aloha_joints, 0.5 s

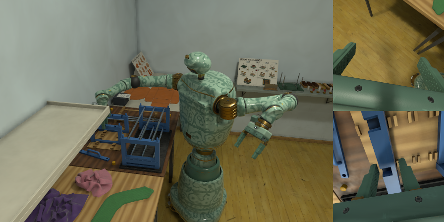R joints 97 40 -93 65 -122 103 33, 608 -327 143, 0 0 -100, -65 -76 0, 36. L joints 86 147 -63 130 140 -70 -9, 243 526 343, 63 0 -78, -18 -97 -15, 110. Torso joints 287. Base. Camera 1040 1116 1004, -48 -75 -46, -85 53 2
[1.509, 2.562, -1.099, 2.260, 2.444, -1.227, -0.161, 1.00, 1.698, 0.703, -1.623, 1.137, -2.128, 1.804, 0.577, 0.33, 0.287, 0.000, 0.000, 0.000]

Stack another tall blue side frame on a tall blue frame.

[1.509, 2.561, -1.099, 2.260, 2.444, -1.227, -0.161, 1.00, 1.679, 0.700, -1.618, 1.139, -2.130, 1.783, 0.591, 0.33, 0.287, 0.000, 0.000, 0.000]
